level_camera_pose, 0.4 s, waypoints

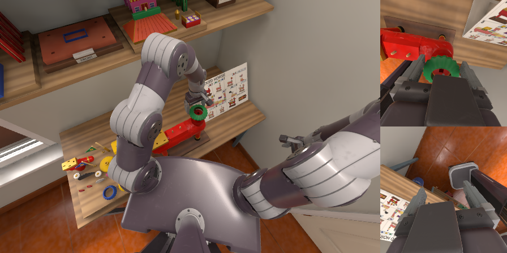R 439 650 181, 1 100 0, -20 0 -98, 94. L 28 656 455, 0 100 0, 86 0 50, 89. Base. Camera 973, 0 89 46, 100 0 0
R610663295501600500480500402094 L507664364500600500586500550089 B500500500

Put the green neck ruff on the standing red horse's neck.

L507666364500600500586500550083
